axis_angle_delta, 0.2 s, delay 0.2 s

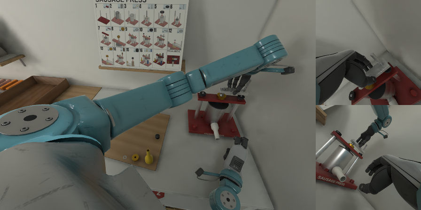R 518 53 84, 81 24 -54, 56 -1 83, 40, tips 15 19 124, 21 74 125, 4 74 125. L 669 174 228, 1 -1 -100, -76 -65 0, 26, tips 15 -26 124, 24 -67 125, 5 -67 125. Base. Head 47 42. Camera 110 62 553, 50 54 -67, 74 -68 0

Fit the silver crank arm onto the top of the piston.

right position: 0.0 0.0 0.0; gripper: 4.0; thumb: 0.0 0.0 0.0; middle: 0.0 0.0 0.0
left position: 0.0 0.0 -0.6; rotation: -0.94 0.04 0.34 0.1; gripper: 1.1; thumb: 0.2 -2.8 -1.0; index: -0.2 1.5 -0.5; middle: 0.0 1.4 -0.6
base: 0.0 0.0 0.0
